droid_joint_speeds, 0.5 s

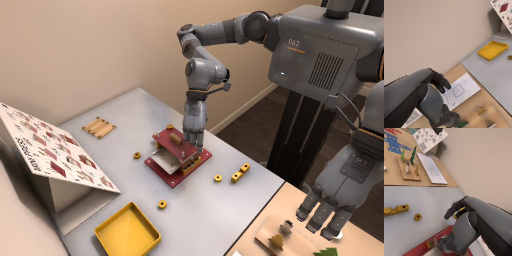R joints 28 73 -37 138 53 -62 35, 486 -144 134, 1 0 -100, 83 56 1, 28, tips 17 15 123, 26 77 125, 6 44 74, -13 40 66. L joints 74 91 -59 114 -100 67 -134, 536 217 255, 0 -1 -100, -100 0 0, 58, tips 17 -10 124, 27 -84 125, 6 -84 124, -16 -85 121. Torso joints 668. Base. Camera 848 213 666, -50 -53 -68, -71 71 -3

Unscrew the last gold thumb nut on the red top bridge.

[-0.66, 0.87, 0.67, -0.05, 0.61, 0.64, -0.18, 0.70, 0.000, 0.000, 0.000, 0.000, 0.000, 0.000, 0.000, 0.000, 0.000, 0.000, 0.000, 0.000, 0.08, 0.01, -0.09, 0.00, 0.01, -0.03, 0.00, 0.40, 0.000, 0.000, 0.000, 0.000, 0.000, 0.000, 0.000, 0.000, 0.000, 0.000, 0.000, 0.000, 0.000, 0.000, 0.000, 0.000]
